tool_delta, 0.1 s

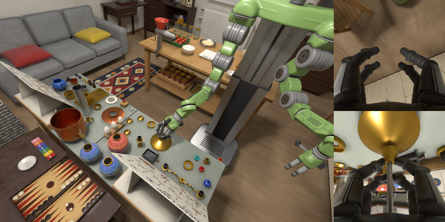R 37 797 553, -57 78 -26, 42 0 -91, 14, tips 18 -14 147, 18 17 146, -18 5 143, -18 -6 143. L 709 699 325, 0 100 0, 92 0 39, 42, tips 18 29 146, 18 -29 147, -18 -29 147, -18 29 147. Base. Camera 883, 7 72 69, 100 -10 0

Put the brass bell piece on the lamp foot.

R505500506500500500486t500516492i500476489m500487493r500513493 L500500500500500500501t500500500i500500500m500500500r500500500 B500500500
